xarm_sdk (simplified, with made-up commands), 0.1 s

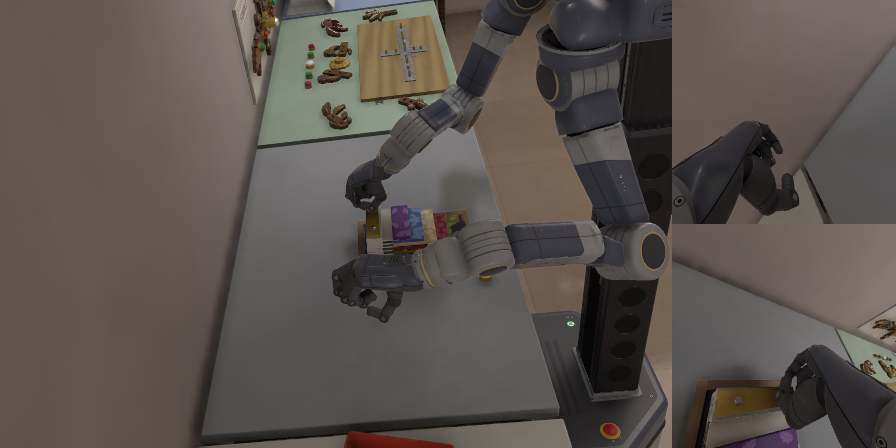R 449 5 65, 2 1 -100, 86 -52 1, 0, tips 24 50 97, 19 56 107, 7 45 62, -10 43 56, -22 42 51. L 469 438 192, 53 10 -84, -82 29 -49, 18, tips 17 -24 107, 17 -70 108, 6 -44 74, -10 -40 66, -21 -39 60. Base. Camera 390 1211 944, 9 -80 -60, -99 -1 -14
right.set_servo_cartesian([449.0, 5.1, 64.9, 179.4, -0.9, 59.0])
right.set_gripper_position(0)
right.move_thumb(23.7, 50.0, 97.1)
right.move_index(18.6, 56.3, 107.5)
right.move_middle(6.6, 44.8, 62.4)
right.move_ring(-10.3, 42.9, 56.2)
right.move_little(-22.1, 41.7, 50.6)
left.set_servo_cartesian([469.1, 437.8, 191.5, -149.8, 13.5, -101.6])
left.set_gripper_position(161)
left.move_thumb(16.8, -23.6, 106.6)
left.move_index(17.1, -69.8, 107.8)
left.move_middle(6.3, -43.6, 74.4)
left.move_ring(-9.8, -40.3, 66.1)
left.move_little(-21.4, -38.7, 59.9)
base.move(0.0, 0.0, 0.0)

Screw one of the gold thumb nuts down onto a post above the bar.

right.set_servo_cartesian([441.8, 5.0, 61.6, 179.9, -0.2, 59.4])
right.move_thumb(19.2, 34.9, 103.7)
right.move_index(18.6, 60.3, 105.5)
right.move_middle(6.6, 43.7, 70.0)
right.move_ring(-10.3, 40.9, 62.3)
right.move_little(-21.6, 39.7, 55.2)
left.set_servo_cartesian([468.3, 437.7, 192.0, -149.7, 13.5, -101.6])
left.set_gripper_position(164)
left.move_thumb(16.9, -23.7, 106.8)
left.move_index(16.9, -69.4, 107.0)
left.move_middle(6.3, -43.8, 73.8)
left.move_ring(-9.9, -40.2, 65.7)
left.move_little(-21.0, -38.8, 59.5)
base.move(-0.3, 0.1, 0.0)
